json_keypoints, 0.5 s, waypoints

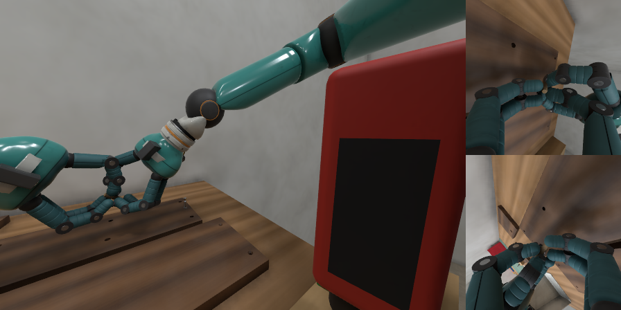R 518 -29 77, 29 65 -71, -60 -45 -66, 7, tips 0 -13 130, 12 9 129, -12 12 131. L 506 -27 83, 30 -73 -61, 12 -61 79, 3, tips 0 12 129, 12 -9 130, -12 -8 130. Base. Camera 173 -52 198, 82 -56 -14, -57 -83 0
{"right": {"points": [483.6, -106.4, 162.1, 526.2, -22.8, 86.2, 509.9, -35.1, 68.3], "thumb": [0.0, -13.2, 129.8], "index": [11.5, 9.5, 129.1], "middle": [-11.5, 12.5, 131.0]}, "left": {"points": [470.6, 61.4, 156.2, 507.6, -33.4, 91.7, 504.9, -19.7, 73.9], "thumb": [0.0, 11.6, 129.3], "index": [11.5, -8.7, 130.3], "middle": [-11.5, -7.7, 129.9]}, "base": [0.0, 0.0, 0.000]}

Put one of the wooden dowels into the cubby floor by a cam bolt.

{"right": {"points": [484.0, -107.0, 162.6, 526.5, -23.4, 86.6, 510.4, -35.5, 69.0], "thumb": [0.0, -13.3, 129.8], "index": [11.5, 11.1, 130.1], "middle": [-11.5, 11.7, 131.0]}, "left": {"points": [468.1, 71.2, 164.1, 504.3, -23.8, 99.5, 501.8, -10.3, 82.1], "thumb": [0.0, 10.4, 129.3], "index": [11.5, -7.2, 129.9], "middle": [-11.5, -7.8, 130.3]}, "base": [0.0, 0.1, 0.000]}
